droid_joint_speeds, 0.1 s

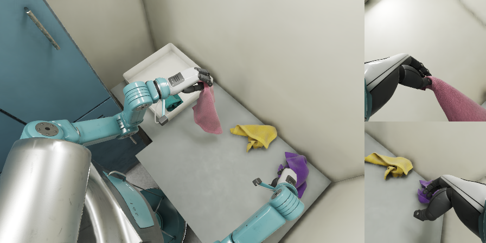R joints 34 12 1 93 18 -84 2, 576 -271 909, -1 11 -99, 100 2 -1, 54, tips 15 12 124, 21 82 125, 4 82 125. L joints 43 6 -22 131 2 -83 17, 540 94 1192, 68 -17 -71, -69 17 -70, 0, tips 17 -42 124, 24 -56 125, 5 -52 126. Torso joints 334. Base. Camera 258 -181 1744, 23 37 -90, 76 -64 -7

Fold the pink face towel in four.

[-0.08, 0.14, -0.05, 0.03, 0.50, 0.06, 0.17, 0.42, 0.000, 0.000, 0.000, 0.000, 0.000, 0.000, 0.000, 0.000, 0.000, 0.06, 0.41, -0.04, -0.03, 0.61, 0.28, 0.13, 1.00, 0.000, 0.000, 0.000, 0.000, 0.000, 0.000, 0.000, 0.000, 0.000, 0.007, 0.000, 0.000, 0.00]
